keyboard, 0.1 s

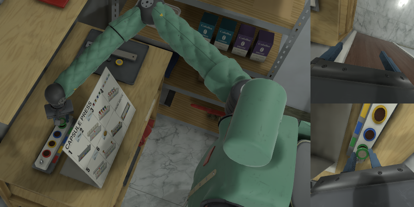R -261 1549 883, 0 100 0, -95 1 -32, 36. L -487 1426 485, 0 100 0, -27 0 -96, 110. Base. Camera 1635, 8 84 54, 100 -10 0

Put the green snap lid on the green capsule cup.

R> f7 s1 x2
